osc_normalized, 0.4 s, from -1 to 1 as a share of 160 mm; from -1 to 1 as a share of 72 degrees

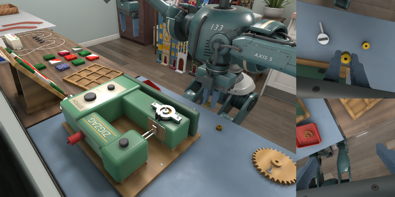R 347 -230 236, 0 0 -100, 0 -100 0, 110. L 287 223 91, 0 0 -100, -18 98 0, 17. Base. Camera 723 543 471, -42 -69 -58, -85 53 -1

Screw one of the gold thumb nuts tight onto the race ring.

[0.000, 0.000, 0.000, 0.000, 0.000, 0.000, -1.00, 0.317, -0.118, 0.410, 0.000, -0.003, 0.517, 1.00, 0.000, 0.000, 0.000]
